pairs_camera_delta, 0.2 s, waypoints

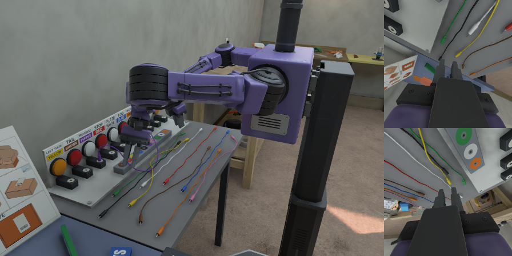R -58 -21 1358, 15 73 67, -63 -45 63, 18. L -213 119 998, -24 97 -1, 97 24 -1, 18. Base. Camera 634, 4 -92 -40

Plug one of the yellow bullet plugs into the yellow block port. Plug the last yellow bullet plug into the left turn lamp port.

R: position x=+8 y=+22 z=+19 rotation rx=+5.9 ry=-0.2 rz=-9.6 | L: position x=+23 y=+31 z=-4 rotation rx=-11.6 ry=+4.0 rz=+1.3 | base forward=+0 left=+0 turn_left=+0.0
